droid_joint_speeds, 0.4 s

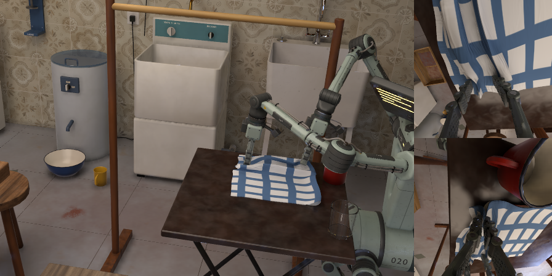R joints 144 5 -119 101 -48 52 -103, 470 119 820, 24 20 -95, 0 98 20, 4. L joints 103 29 -87 68 98 -95 41, 675 141 803, 11 -10 -99, 0 99 -10, 53. Torso joints 134. Camera 584 1843 1664, 13 -90 -42, -98 -17 6

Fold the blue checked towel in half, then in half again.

[0.00, 0.00, 0.00, 0.00, 0.00, 0.00, 0.00, 0.95, 0.03, -0.11, -0.08, -0.03, -0.11, -0.08, 0.04, 0.55, 0.000]
